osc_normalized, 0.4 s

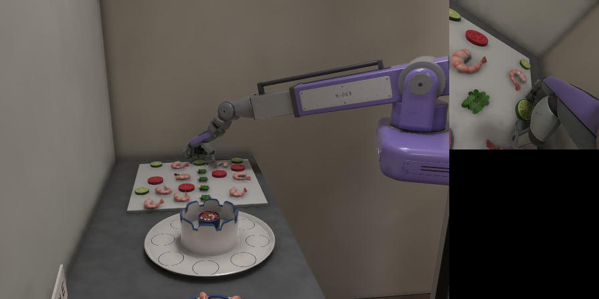R 735 -102 10, 1 0 -100, 100 0 1, 26, tips 16 17 107, 16 79 106, 7 36 87, -8 31 79, -18 32 71. Base. Camera 244 1231 532, 27 -91 -31, -96 -28 -1

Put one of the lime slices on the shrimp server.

[0.005, -0.004, -0.005, 0.000, 0.000, 0.000, 0.65, 0.003, 0.013, -0.001, 0.003, -0.019, 0.001, 0.000, 0.000, 0.000, 0.000, 0.000, 0.000, 0.000, 0.000, 0.000, 0.000, 0.000, 0.000]
